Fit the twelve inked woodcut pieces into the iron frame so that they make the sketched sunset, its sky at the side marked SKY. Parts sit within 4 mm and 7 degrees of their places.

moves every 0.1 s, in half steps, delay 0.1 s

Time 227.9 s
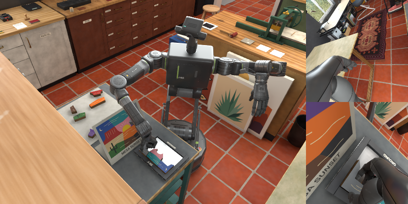C543 R491787455474592471562539568020t515523624i515571625m506543574r490540566l478539559e451708510 L641717479500600500514500599096t515512623i521394624m504394625r487393622l472396602e698702549

Ri500500501
hold
Rt500495500i500504500
R502486501506500494500t500490501i500509500
R504472501513500488500t500490501i500509500
R501454498523502478500t500493500
R499436496527506473500
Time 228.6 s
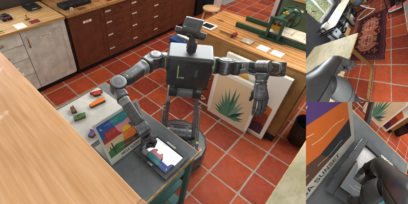C543 R492784455479595477564531570033t515514625i515580626m506543574r490540566l478539559e452708509 L641717479500600500514500599096t515512623i521394624m504394625r487393622l472396602e698702549

R499404496522516477500e501474498
R496376501514526485500e486452510
R489360512509534489500e471442528
R480362525508540491500e460450541
R469370541506544492500e448452562
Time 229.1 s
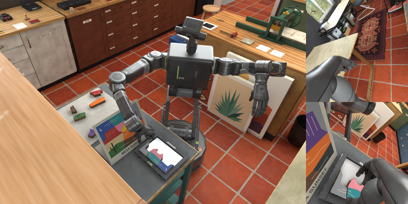C543 R491755456493600494581509558036t515512624i515581626m506543574r490540566l478539559e448698514 L641717478500600500514500599096t515512623i521394624m504394625r487393622l472396602e698703549

R459380556503546491500e440458577
R447394573503546491500e433466602
R436412586504548493500
R428432599503548495500
R424450607501546496500
